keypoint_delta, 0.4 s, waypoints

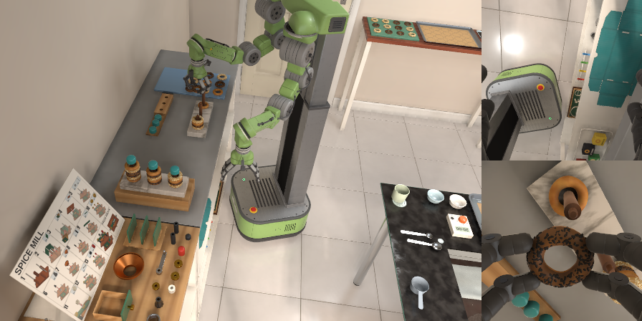R -135 1172 1693, 0 100 1, 78 1 -62, 41, tips 19 -30 131, 18 27 130, -18 25 130, -18 -27 130. L 84 1241 1187, 0 100 0, -100 0 0, 126, tips 18 74 147, 18 -74 147, -18 -74 147, -18 74 147. Base. Camera 1311, 5 70 72, 100 -7 0

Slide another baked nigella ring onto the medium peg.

R519513437512500488491499509t500503499i500492497m500493498r500509497 L500500500500500500500500500
